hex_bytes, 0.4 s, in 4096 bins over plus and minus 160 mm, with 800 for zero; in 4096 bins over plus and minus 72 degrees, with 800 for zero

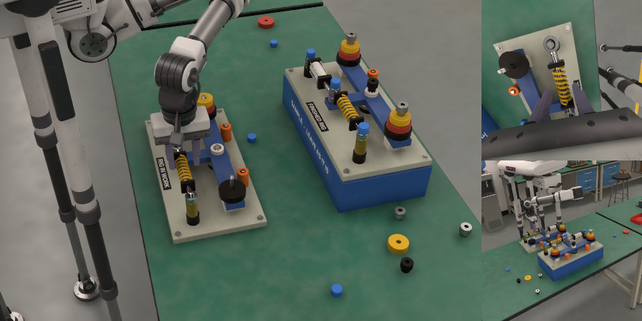R -124 922 1010, 0 100 1, -97 0 -24, 41. Base. Camera 1837, 0 67 74, 100 1 0

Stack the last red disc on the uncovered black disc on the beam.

56D5C66D97FC81C84A574800800800
